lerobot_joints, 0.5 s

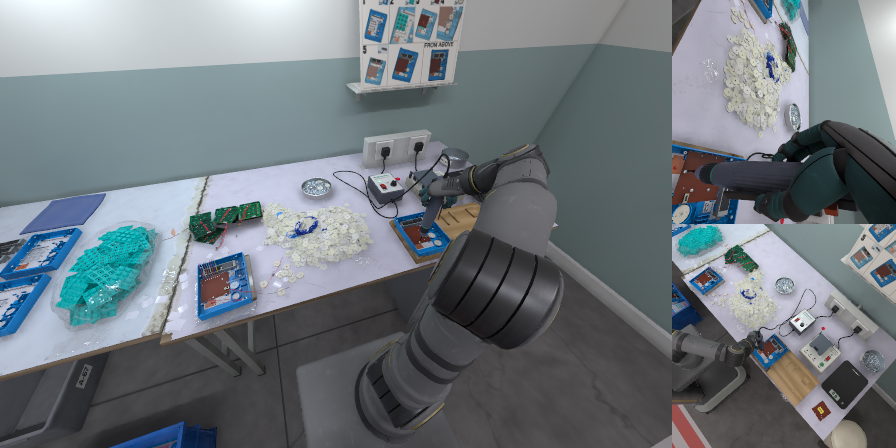R joints 78 2 23 98 44 72 -125, 383 -257 186, 34 -29 -90, 64 77 0, 33, tips 13 14 105, 21 59 106, 5 59 106. Torso joints 339. Base. Head -17 45. Camera 17 134 573, 68 -21 -71, -29 -96 0
{"j1.pos": 78.3, "j2.pos": 1.9, "j3.pos": 23.4, "j4.pos": 98.2, "j5.pos": 44.0, "j6.pos": 72.0, "j7.pos": -125.2, "grip.pos": 40, "thumb_x.pos": 13.4, "thumb_y.pos": 13.7, "thumb_z.pos": 104.9, "index_x.pos": 20.6, "index_y.pos": 58.9, "index_z.pos": 105.7, "middle_x.pos": 5.3, "middle_y.pos": 58.8, "middle_z.pos": 105.7, "t1.pos": 338.5, "forward.pos": 0.0, "left.pos": 0.0, "turn_left.pos": 0.0, "pan.pos": -17.1, "tilt.pos": 45.1}

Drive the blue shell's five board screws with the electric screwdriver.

{"j1.pos": 78.1, "j2.pos": 2.5, "j3.pos": 23.5, "j4.pos": 97.4, "j5.pos": 43.7, "j6.pos": 71.9, "j7.pos": -124.9, "grip.pos": 21, "thumb_x.pos": 12.4, "thumb_y.pos": 24.7, "thumb_z.pos": 102.9, "index_x.pos": 19.5, "index_y.pos": 53.5, "index_z.pos": 104.3, "middle_x.pos": 5.3, "middle_y.pos": 54.5, "middle_z.pos": 104.5, "t1.pos": 338.6, "forward.pos": 0.0, "left.pos": 0.0, "turn_left.pos": 0.0, "pan.pos": -17.1, "tilt.pos": 45.1}
